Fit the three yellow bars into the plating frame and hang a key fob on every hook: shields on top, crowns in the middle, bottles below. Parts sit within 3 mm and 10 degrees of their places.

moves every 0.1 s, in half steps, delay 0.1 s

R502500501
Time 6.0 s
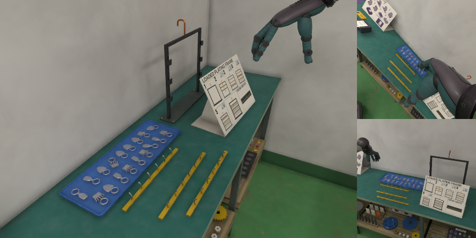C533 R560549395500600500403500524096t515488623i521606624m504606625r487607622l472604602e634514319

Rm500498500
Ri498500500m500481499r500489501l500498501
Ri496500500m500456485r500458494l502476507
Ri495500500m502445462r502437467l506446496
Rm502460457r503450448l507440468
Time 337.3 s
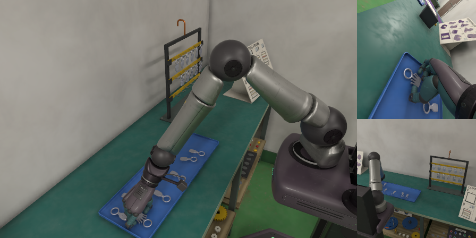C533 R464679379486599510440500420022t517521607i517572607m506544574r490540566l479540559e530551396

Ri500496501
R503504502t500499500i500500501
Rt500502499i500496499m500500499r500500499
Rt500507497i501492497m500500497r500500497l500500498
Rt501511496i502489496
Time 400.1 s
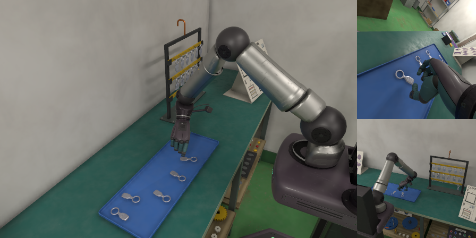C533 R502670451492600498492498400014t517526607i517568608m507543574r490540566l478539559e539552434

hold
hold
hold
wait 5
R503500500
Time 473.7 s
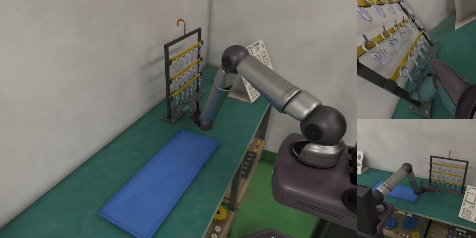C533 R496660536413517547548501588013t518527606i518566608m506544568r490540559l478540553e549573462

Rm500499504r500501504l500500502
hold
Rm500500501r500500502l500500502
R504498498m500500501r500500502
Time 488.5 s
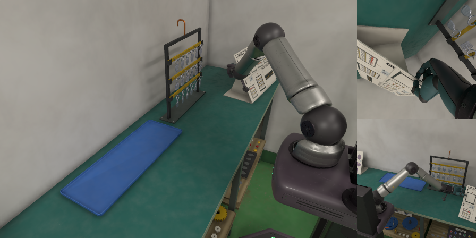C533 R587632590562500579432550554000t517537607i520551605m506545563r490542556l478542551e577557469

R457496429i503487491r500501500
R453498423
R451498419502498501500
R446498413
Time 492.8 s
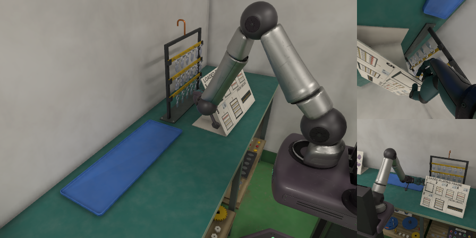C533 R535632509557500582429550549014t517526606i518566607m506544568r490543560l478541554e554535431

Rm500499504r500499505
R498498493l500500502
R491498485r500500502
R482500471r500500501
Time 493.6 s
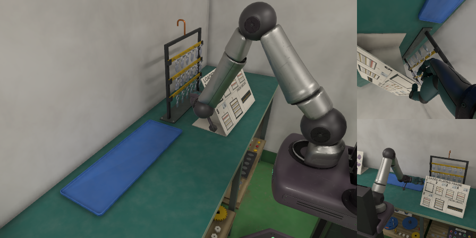C533 R531632503557500582429550549017t517524606i517569608m506543574r490540566l479540559e553536428

R440464411
R445452417
R454448429
R469456448500500500500
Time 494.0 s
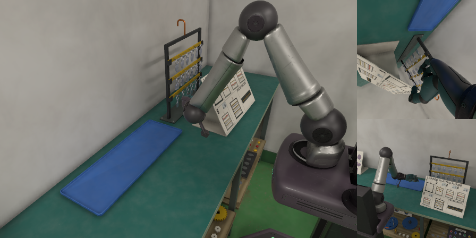C533 R521628489557500582429550549024t516519606i516574608m506543574r490540566l479539560e552534422

R482472471
hold
hold
hold
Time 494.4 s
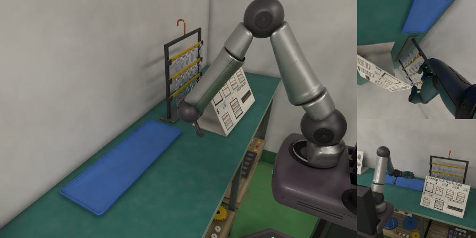C533 R517622482557500582429550549024t516519606i516574608m506543574r490540566l479539560e554531419

hold
hold
hold
hold
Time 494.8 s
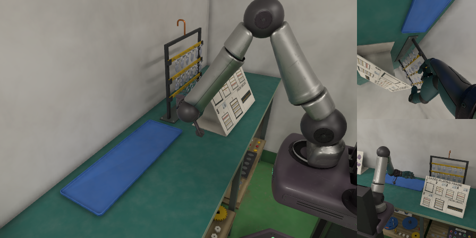C533 R516622482557500582429550549024t516519606i516574608m506543574r490540566l479539560e553531419

R504500501
hold
hold
hold
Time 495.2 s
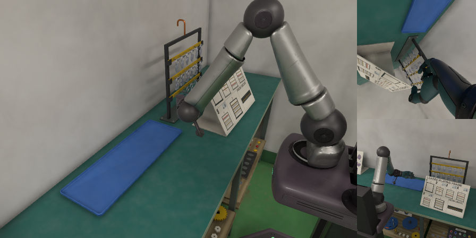C533 R516622482557500582429550549024t516519606i516574608m506543574r490540566l479539560e553531419

done
